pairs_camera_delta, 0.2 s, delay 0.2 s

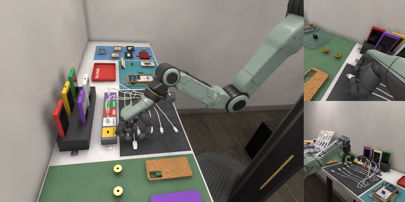R -62 141 640, 1 95 32, -99 6 -16, 12, tips 22 34 129, 23 78 131, 7 52 89, -14 49 80. Base. Camera 532, 9 -79 -61

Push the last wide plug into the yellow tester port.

position x=+0 y=+2 z=+2 rotation rx=-0.1 ry=-0.2 rz=+0.1 grip=+1 thumb thumb_x=+0 thumb_y=+0 thumb_z=+0 index index_x=-1 index_y=+0 index_z=+0 middle middle_x=+0 middle_y=+0 middle_z=+0 ring ring_x=+0 ring_y=+0 ring_z=+0 | base forward=+0 left=+0 turn_left=+0.0
